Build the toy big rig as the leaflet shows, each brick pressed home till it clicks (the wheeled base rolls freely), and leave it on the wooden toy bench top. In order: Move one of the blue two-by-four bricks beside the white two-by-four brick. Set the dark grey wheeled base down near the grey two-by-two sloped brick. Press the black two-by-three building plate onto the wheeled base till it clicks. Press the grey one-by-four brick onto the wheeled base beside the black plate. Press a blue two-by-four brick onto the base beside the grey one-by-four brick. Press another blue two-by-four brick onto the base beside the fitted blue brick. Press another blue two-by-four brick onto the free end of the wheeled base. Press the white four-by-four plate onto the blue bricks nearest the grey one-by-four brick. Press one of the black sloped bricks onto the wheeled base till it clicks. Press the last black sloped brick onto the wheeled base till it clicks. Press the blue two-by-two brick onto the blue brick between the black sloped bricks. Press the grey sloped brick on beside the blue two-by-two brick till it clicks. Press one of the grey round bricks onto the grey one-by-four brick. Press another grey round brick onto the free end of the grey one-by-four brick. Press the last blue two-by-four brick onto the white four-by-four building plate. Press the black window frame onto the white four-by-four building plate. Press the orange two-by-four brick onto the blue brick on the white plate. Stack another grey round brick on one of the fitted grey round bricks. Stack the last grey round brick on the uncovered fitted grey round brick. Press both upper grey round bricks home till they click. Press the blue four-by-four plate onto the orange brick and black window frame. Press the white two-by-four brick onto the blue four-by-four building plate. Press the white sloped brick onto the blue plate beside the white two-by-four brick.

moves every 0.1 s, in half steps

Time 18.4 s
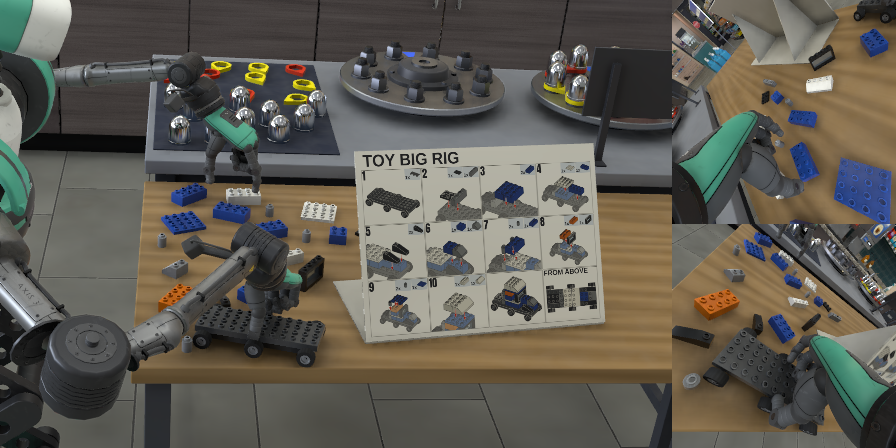C527 R486733618500600500516500599033t515513609i515580610m506544574r490540566l479539559e440690523 L468720722501600500404501528050t515498624i515409625m506456574r490460566l478461559e364689746

Rt500499501i500500499
Rt500503501i501495500m500500499r500500499
R501502502t500507501i501491499m500500497r500500497l500500498
Rt500512499i501488498
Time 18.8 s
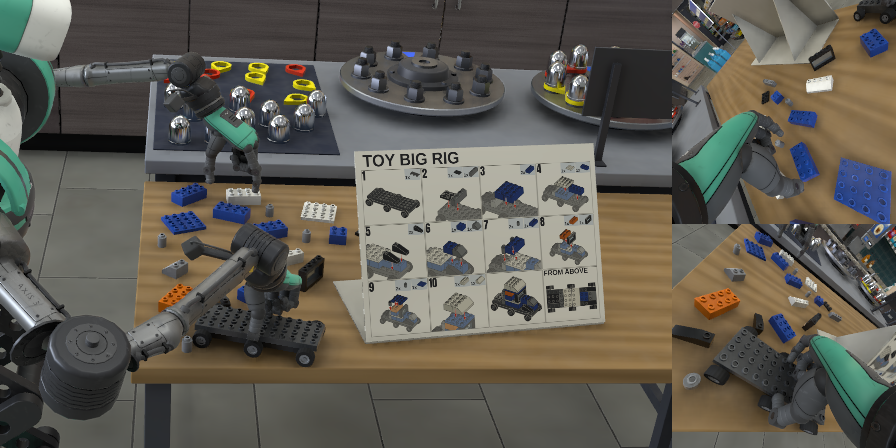C527 R486733618500600500516500599033t516514610i516579609m506544573r490540565l479539559e440690524 L468720722501600500404501528050t515498624i515409625m506456574r490460566l478461559e364689746

Rm500500497r500500497l501500497
Rt501513497m500500497r500500497
Ri502489497m500500497r500500497l501501497
R499504498500500500500m500500497r500500497
